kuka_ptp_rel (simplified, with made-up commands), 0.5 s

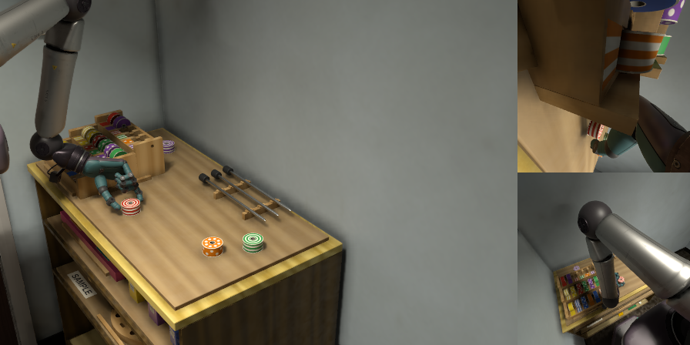R joints -20 76 9 119 59 -75 -62, 412 -11 34, 10 -81 -57, 98 17 -7, 35, tips 15 12 124, 15 80 125, 6 44 74, -10 40 66, -21 39 59. Torso joints 721. Base. Camera -114 -1224 784, 54 70 -46, 79 -61 0

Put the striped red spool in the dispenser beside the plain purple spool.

PTP_REL {A1 -0.06, A2 0.40, A3 -0.11, A4 -0.31, A5 -0.08, A6 0.02, A7 0.13}
GRIP(12.8)
SET_thumb({thumb_x 0.3, thumb_y 5.6, thumb_z -0.4})
SET_index({index_x 0.1, index_y -5.7, index_z 0.1})
SET_middle({middle_x 0.5, middle_y -0.1, middle_z -1.1})
SET_little({little_x 0.2, little_y -0.2, little_z -1.0})
